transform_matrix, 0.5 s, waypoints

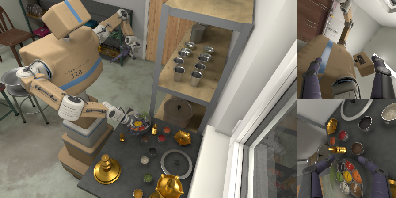R 530 -31 126, 53 42 -74, -25 -75 -61, 60, tips 0 -38 146, 0 38 146. L 181 237 407, -7 -97 21, 51 15 85, 126, tips 0 75 146, 0 -74 147. Base. Camera 837 -690 1119, -28 65 -70, 89 45 7
right matrix: 0.810 -0.254 0.528 0.530 -0.509 -0.752 0.419 -0.031 0.290 -0.608 -0.739 0.126; gripper: 0.060; thumb: 0.000 -0.038 0.146; index: 0.000 0.038 0.146
left matrix: 0.855 0.514 -0.071 0.181 -0.170 0.148 -0.974 0.237 -0.490 0.845 0.214 0.407; gripper: 0.126; thumb: 0.000 0.075 0.146; index: 0.000 -0.074 0.147
base: 0.000 0.000 0.000

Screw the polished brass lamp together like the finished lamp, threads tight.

right matrix: 0.606 0.507 0.613 0.537 0.218 -0.847 0.485 0.015 0.765 -0.160 -0.624 0.147; thumb: 0.000 -0.039 0.146
left matrix: 0.855 0.514 -0.071 0.181 -0.170 0.148 -0.974 0.237 -0.491 0.845 0.214 0.407
